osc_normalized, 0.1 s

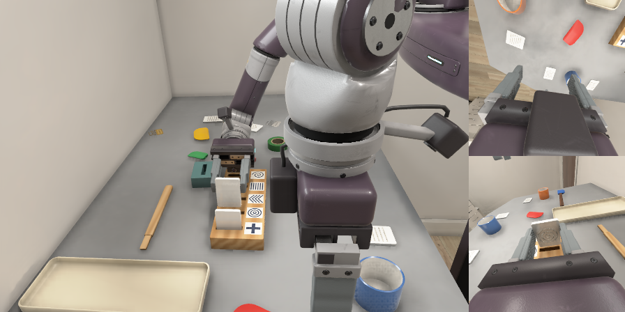R 496 63 94, 1 98 -21, 100 -1 1, 49. L 360 399 230, 0 0 -100, 0 -100 0, 94. Base. Camera 402 628 484, 12 -86 -49, -99 -10 -6

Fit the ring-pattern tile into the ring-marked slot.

[-0.003, 0.001, -0.017, 0.000, 0.000, 0.000, 0.17, 0.000, 0.000, 0.000, 0.000, 0.000, 0.000, -1.00, 0.000, 0.000, 0.000]
